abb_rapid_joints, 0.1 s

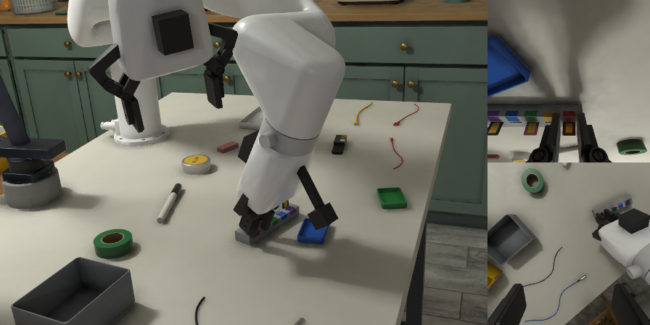R joints 43 -26 -27 136 -5 65 -111, 412 -227 1075, 1 13 -99, 75 65 9, 89. L joints 47 55 -6 64 12 86 13, 458 -89 864, -38 18 -91, -43 -90 0, 19. Camera 697 -842 1276, -30 88 -38, 95 29 -7
T_ROB_R: MoveAbsJ [43.2,-25.9,-27.2,135.5,-4.8,65.1,-111.1], vmax, fine, tool0;
T_ROB_R: g_MoveTo 89.0;
T_ROB_L: MoveAbsJ [47.1,55.0,-6.4,63.6,12.3,86.1,13.5], vmax, fine, tool0;
T_ROB_L: g_MoveTo 19.0;

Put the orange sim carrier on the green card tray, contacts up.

T_ROB_L: g_MoveTo 11.3;
